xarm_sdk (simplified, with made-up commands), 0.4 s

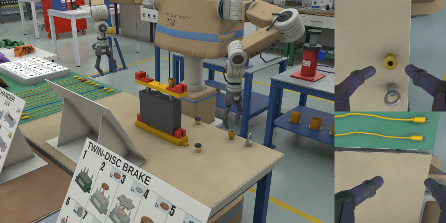R 303 -347 946, 0 0 -100, -100 0 0, 64, tips 0 -19 146, 0 62 147. L 213 399 872, -1 0 -100, -100 0 1, 45, tips 0 31 146, 0 -31 146. Base. Camera 1327 1154 1510, -64 -65 -40, -71 70 -1
right.set_servo_cartesian([302.6, -347.4, 946.2, 179.8, 0.0, -90.1])
right.set_gripper_position(433)
right.move_thumb(0.0, -18.8, 146.4)
right.move_index(0.0, 62.1, 146.9)
left.set_servo_cartesian([213.3, 399.4, 872.0, 179.5, 0.1, -89.7])
left.set_gripper_position(304)
left.move_thumb(0.0, 31.2, 145.6)
left.move_index(0.0, -30.6, 146.2)
base.move(0.0, 0.0, 0.0)

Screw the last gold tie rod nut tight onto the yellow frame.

right.set_servo_cartesian([302.6, -347.0, 946.3, 179.8, -0.1, -90.1])
right.move_thumb(0.0, -19.0, 145.6)
right.move_index(0.0, 62.0, 146.9)
left.set_servo_cartesian([212.8, 402.9, 838.2, 180.1, 0.2, -89.4])
left.move_index(0.0, -30.7, 146.2)
base.move(0.1, -0.2, 0.0)
